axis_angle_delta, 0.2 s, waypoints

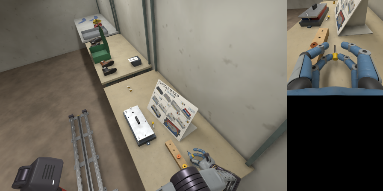R 900 169 67, -11 89 -45, 99 10 -4, 29, tips 18 -23 147, 18 23 146, -18 14 147, -18 -14 147. Base. Camera 527 -114 1035, 24 68 -69, 90 -43 -11

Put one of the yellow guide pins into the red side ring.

position: -0.8 2.3 3.6; rotation: -0.40 0.92 -0.05 9.2; gripper: 2.9; thumb: 0.0 0.0 0.0; index: 0.0 0.0 0.0; middle: 0.0 -1.0 -0.4; ring: 0.0 1.1 -0.4
base: 0.0 0.0 0.0
